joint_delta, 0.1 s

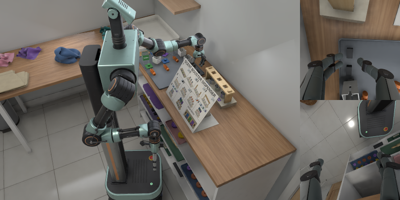R joints -40 8 135 0 -95 -80, 206 -279 40, 0 -11 -99, 9 99 -11, 126, tips 0 -75 146, 12 74 147, -12 74 147. L joints 31 33 57 28 -91 7, 539 521 76, 2 0 -100, -91 -41 -2, 34, tips 0 26 145, 12 -25 146, -12 -25 147. Torso joints 830. Base. Camera 250 -1081 1315, -5 71 -71, 100 1 -6

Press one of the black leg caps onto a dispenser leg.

R500500500500500500500i500500500m500500500 L501495482493518494499t500499500i500500500m500500500
